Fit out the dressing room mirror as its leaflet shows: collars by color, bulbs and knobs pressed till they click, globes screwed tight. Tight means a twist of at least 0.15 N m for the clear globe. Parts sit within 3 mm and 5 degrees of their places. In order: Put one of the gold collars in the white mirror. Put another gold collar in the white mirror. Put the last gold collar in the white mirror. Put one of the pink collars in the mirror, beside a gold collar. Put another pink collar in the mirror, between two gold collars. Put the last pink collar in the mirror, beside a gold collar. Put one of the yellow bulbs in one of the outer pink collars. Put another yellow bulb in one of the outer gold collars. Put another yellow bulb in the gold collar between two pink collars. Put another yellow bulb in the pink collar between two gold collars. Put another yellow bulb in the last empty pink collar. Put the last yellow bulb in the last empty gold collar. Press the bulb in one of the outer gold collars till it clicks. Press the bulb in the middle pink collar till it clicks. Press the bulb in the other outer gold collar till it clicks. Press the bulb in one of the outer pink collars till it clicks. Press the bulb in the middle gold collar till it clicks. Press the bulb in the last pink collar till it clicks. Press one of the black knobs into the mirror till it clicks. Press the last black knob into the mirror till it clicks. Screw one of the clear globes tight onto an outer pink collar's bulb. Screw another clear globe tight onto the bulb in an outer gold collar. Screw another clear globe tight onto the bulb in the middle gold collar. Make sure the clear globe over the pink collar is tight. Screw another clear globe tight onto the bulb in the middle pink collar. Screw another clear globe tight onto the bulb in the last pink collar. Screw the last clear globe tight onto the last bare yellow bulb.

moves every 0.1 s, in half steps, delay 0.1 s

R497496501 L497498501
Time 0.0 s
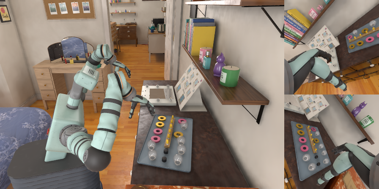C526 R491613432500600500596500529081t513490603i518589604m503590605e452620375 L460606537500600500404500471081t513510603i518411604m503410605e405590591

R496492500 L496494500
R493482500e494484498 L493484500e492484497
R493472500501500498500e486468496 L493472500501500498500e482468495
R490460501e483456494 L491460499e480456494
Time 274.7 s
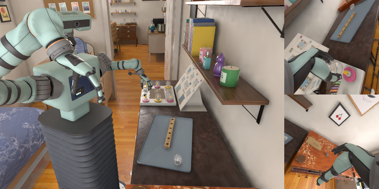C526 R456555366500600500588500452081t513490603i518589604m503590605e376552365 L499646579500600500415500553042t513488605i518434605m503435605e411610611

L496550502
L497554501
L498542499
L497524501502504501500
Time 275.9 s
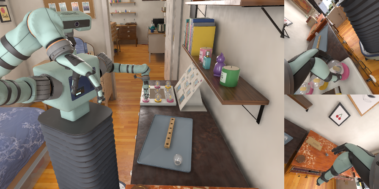C526 R456555366500600500588500452081t513490603i518589604m503590605e376552365 L499660579501600501492500600041t513488605i518434605m503435605e428611613

L499498502499538502500
L499498502500514500500
hold
hold
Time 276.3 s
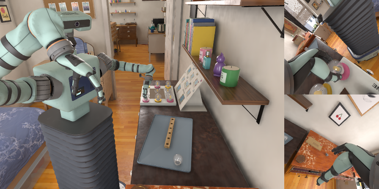C526 R456555366500600500588500452081t513490603i518589604m503590605e376552365 L499660579500600500524500597041t514488605i518434605m503435605e437608614

Lt500491499i499506500m500503500
Lt500497500i500502500m500501500
L497496501t500501500i500499500m500499500
L499492502500498500500t500502500m500499500
L500482504500494500500t500502500i500498500m500498500
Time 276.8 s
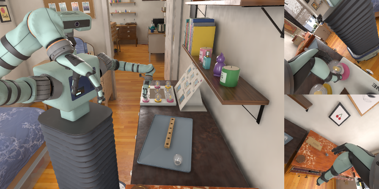C526 R456555366500600500588500452081t513490603i518589604m503590605e376552365 L498660579500600500524500597044t514489605i518433606m503433605e437608614

L502474508500488500500t500503500i500498500m500498500
L507478519500484500500t500505500i500495500m500495500
L507484526500484500500i500495500m500495500
L488492519500484500500t499503500i500496500
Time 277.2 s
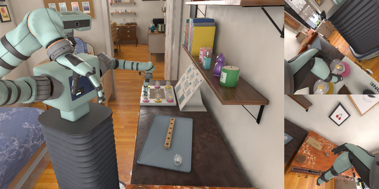C526 R456555366500600500588500452081t513490603i518589604m503590605e376552365 L500656582500600500515500599053t514493605i518427605m503428605e436606615

L466498512500484500500m500498500
L460498515500486500500e448512496
L464500520500486500500i500502500e453506496
L473500523500484500500m501506500e462500497
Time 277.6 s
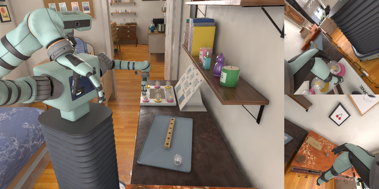C526 R456555366500600500588500452081t513490603i518589604m503590605e376552365 L494655585500600500503500600060t513495605i518424605m503420605e427606615

L487500527500484500500
L503500528500484500500m500510499
L517500525502484501500m499511499
L530500519502484501500m497511499
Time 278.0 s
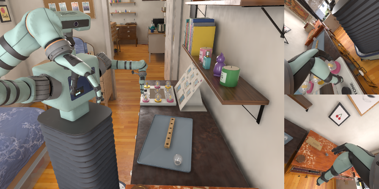C526 R455555366500600500588500452081t513490603i518589604m503590605e375552365 L492655590501600499492501600058t513495605i518426605m507424605e421606614

L537502512500484500500m498505500
L535500501500484500500m498500501
L529500492503484499500m499496501
L521500482501484498500i499497500
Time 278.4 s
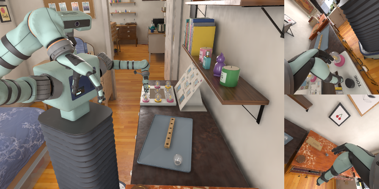C526 R456555366500600500588500452081t513490603i518589604m503590605e376552365 L499655592500600499480501598052t513495605i518430605m504431605e425607615

L513502475501484498500i499494500
L499500471500484500500i500491500m500498500
L487500468500484500500i501490500m500499500
L473502468500484500500i501490500
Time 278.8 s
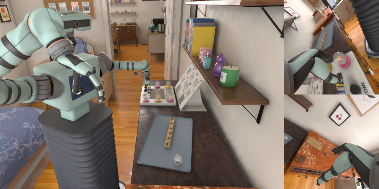C526 R456555366500600500588500452081t513490603i518589604m503590605e375552365 L502655587500600500468500595055t513495605i515429605m503427605e425609614

L462502471500484500500i502495499
L456498479500486500500
L455496488500486500500i502501500
L458498499500486500500i501504501m501503500
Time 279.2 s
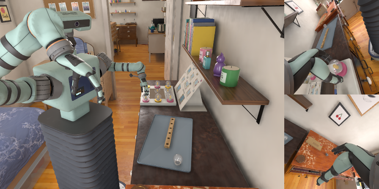C526 R456555366500600500588500452081t513490603i518589604m503590605e375552365 L495656582500600500458500591060t513495605i517421605m503424605e416610612

L466500509500486500500i500505501m501505500
L477500518500484500500m501507500
L486500526499484502500i500502500m500509500
L498500532501484503500m498511500
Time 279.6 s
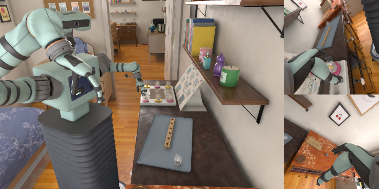C526 R456555366500600500588500452081t513490603i518589604m503590605e375552365 L488656583501600500447501585060t513495605i518426606m507420605e406609610

L513500535502484501500m496511500e501506498
L525502528500484500500m497506500
L529500521500484500500m498500500
L531500510502484501500m500496500
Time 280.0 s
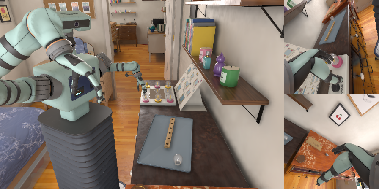C526 R456555366500600500588500452081t513490603i518589604m503590605e376553365 L491656590500600499437501578053t513495605i518429605m503432605e406610609

L529502499502484501500i499497500m500495500
L522502488501484498500i499494500
L517502477501484498500i500492500m500498500
L507502467500484500500i501490500
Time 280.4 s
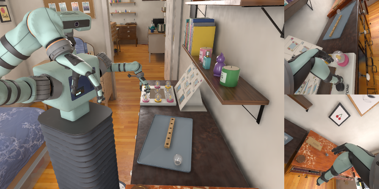C526 R456555366500600500588500452081t513490603i518589604m503590605e376552365 L496656589500600500428500569053t513495605i516432605m503427605e409611610

L495500459500484500500i502490500
L484500459500486500500i502495500
L479500463500486500500i502499500
L497504475500486500500i502501500
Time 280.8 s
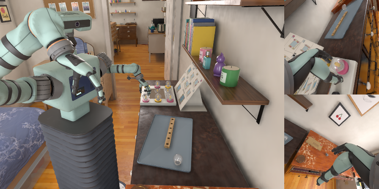C526 R456555366500600500588500452081t513490603i518589604m503590605e376553365 L496657581500600500420500560059t513495605i517421605m503426605e407612609

L518512490500486500500i501504500
L521518497i500504500
L513520499
L504512500500500500500
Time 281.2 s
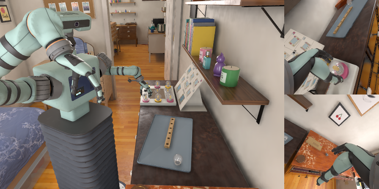C526 R456555366500600500588500452081t513490603i518589604m503590605e376553365 L498660579500600500416500554057t513495605i518425605m503426605e408615608

hold
hold
hold
hold
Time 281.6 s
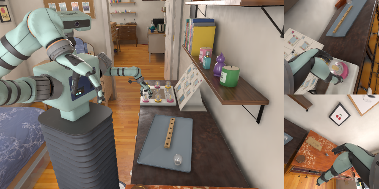C526 R456555366500600500588500452081t513490603i518589604m503590605e376552365 L499661579500600500415500553057t513495605i518426605m503426605e409617607

Lt500496500i500506500m500505500
L497498501500502500500
Lm500505500
Lt500497500i500505500m500505500
Lt500497500i500505500m500505500
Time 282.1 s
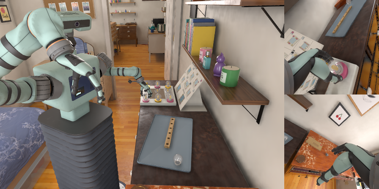C526 R456555366500600500588500452081t513490603i518589604m503590605e376552365 L498661579500600500416500554049t513492605i518431605m503431605e409616607

Lt500496500i500505500m500505500
Lt500496500i500499500m500499500
L499496502500504500500t500501500i500501500m500501500
L499496502500516500500t500494499i500504499m500503499e510498504
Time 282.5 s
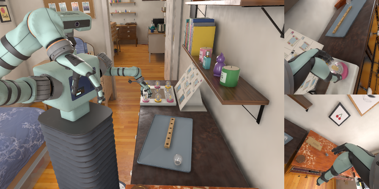C526 R456555366500600500588500452081t513490603i518589604m503590605e376552365 L499661579500600500416500554044t513489605i518433605m503434606e409616607

L497498501500530500500t500488498i500509499m500506499
L497498501500538500500t501483497i499512498m500507498
L497496501500538500500t500485498
L497496501500538500500t500485497i500513498m501508498
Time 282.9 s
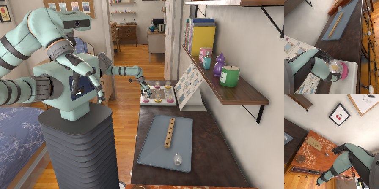C526 R456555366500600500588500452081t513490603i518589604m503590605e376552365 L499661579500600500426500567041t513487604i518433605m503434605e412615609

L497496501500538500500
L496496500500528500500t497485497
L497496501500498500500
hold
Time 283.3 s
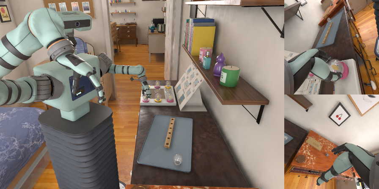C526 R457555366500600500588500452081t513490603i518589604m503590605e376552365 L499661579501600500448500585040t517487604i517433605m502435605e417613611

L496496500t494485497m501506499
hold
hold
L497496501500496500500t495486498i500512499
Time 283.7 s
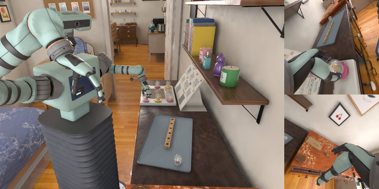C526 R456555366500600500588500452081t513490603i518589604m503590605e376552365 L499661579500600500443500582040t515487604i518434605m503435605e416613611

L497496501500492500500t498494500i500505500m501503500
L497496501500492500500t501500500i500499500m500499500
L497496501500494500500t501501500
L497498501500496500500t501501500i500498500m500498500
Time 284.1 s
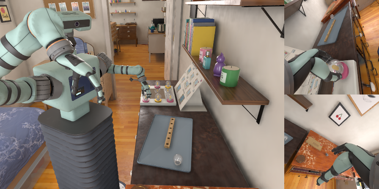C526 R456555366500600500588500452081t513490603i518589604m503590605e376552365 L499661579500600500439500579043t515488605i518432605m503434606e415613611

Lt500502500i500498500m500498500
L498494499500498500500t500504500i500496500m500496500
L498488499t499509500i500491500m500489500
L498472499t498514500i500486500m500486500
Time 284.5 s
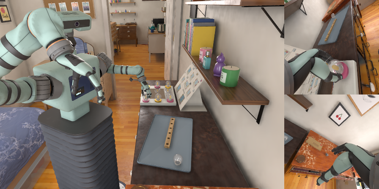C526 R456555366500600500588500452081t513490603i518589604m503590605e376552365 L499661579500600500437500578047t515490605i518430605m503431606e415613611

L499458497t498515499m501486499
L505446477t499511500i500492500
L512440448m501495500
L519456415t500502500m500498500e551484513
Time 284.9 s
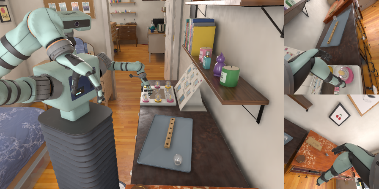C526 R456555366500600500588500452081t513490603i518589604m503590605e376552365 L499651575500600501437500578079t513507604i518415605m503416605e416608613

L523482389500498500500e568504508
L528496378498496499500e590512500
L528502378498496499500e604514493
L528504378e615516483
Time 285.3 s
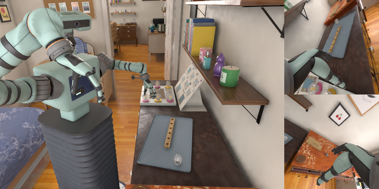C526 R456555366500600500588500452081t513490603i518589604m503590605e376552365 L505648551500600501436499577080t513507604i518415606m503414605e431606615

L528504378498496499500e625518468
L526502377e624526454
L526502377498496499500e621538437
L528502378498496499500e611552419
